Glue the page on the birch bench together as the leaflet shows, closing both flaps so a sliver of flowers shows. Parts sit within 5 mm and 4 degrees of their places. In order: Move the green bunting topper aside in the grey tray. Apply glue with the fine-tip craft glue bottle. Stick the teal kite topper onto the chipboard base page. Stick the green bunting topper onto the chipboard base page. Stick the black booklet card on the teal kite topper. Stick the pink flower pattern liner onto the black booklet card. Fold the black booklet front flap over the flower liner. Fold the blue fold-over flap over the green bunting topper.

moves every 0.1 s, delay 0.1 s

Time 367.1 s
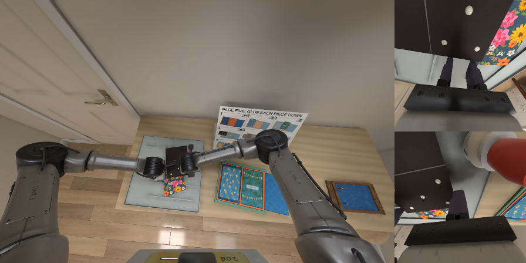C565 R492689279501600499599499514000e567614288 L453689276499600501515501401030e383601273 E500566

B490438585
B486439585
B483442582
B481446579
B479451575
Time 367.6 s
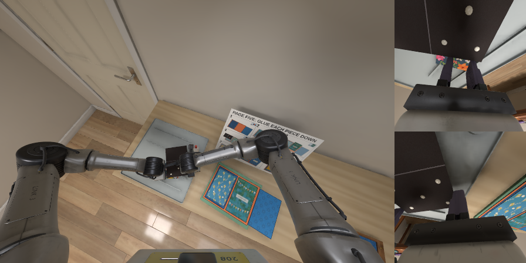C565 R492689279501600499599499514000e567614288 L453689276499600501515501401030e383601273 E500566

B477457570
B478462564
B480468556
B482474548
B484479539
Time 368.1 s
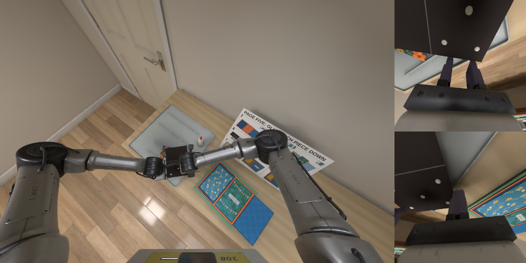C565 R492689279501600499599499515000e567614289 L454689276499600501515501401030e383601273 E500566

B487485530
B491490521
B496495511
hold
hold
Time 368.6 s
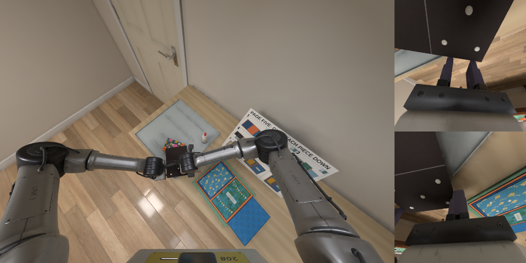C565 R492689279501600499599499515000e567614289 L453689276499600501515501401030e383601273 E500566

hold
hold
R501500500500500500500 L501500500500500500500
R506498499500498500500 L506498497500498500500
R514495499500496500500 L515495494500496500500
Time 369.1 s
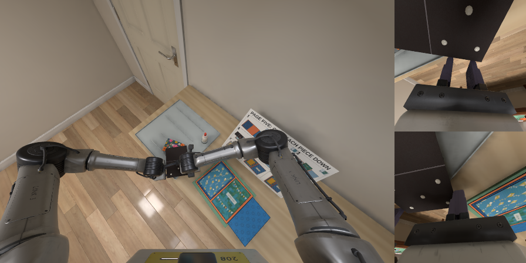C565 R492689279501600499599499515000e567614288 L454689276499600501515501401030e383601273 E500566

R527491498500493500500 L530491488500493500500
R538489497500490500500 L542489484500490500500
R546489496500487500500e541481501 L550489480500487499500
R548492495499486500500e542480498 L553492479500486499500
R547496495499486500500e542481495 L554496479500486500500
